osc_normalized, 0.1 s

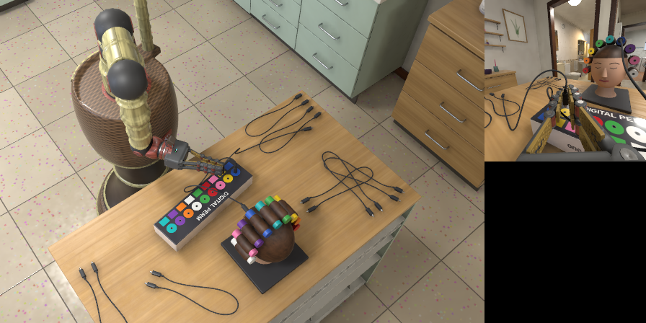R 512 -77 967, 95 31 -6, 31 -95 1, 12. Base. Camera 1104 -831 2437, -30 46 -83, 82 58 2

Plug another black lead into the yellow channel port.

[0.021, 0.010, -0.021, 0.000, 0.000, 0.000, 1.00, 0.000, 0.000, 0.000]
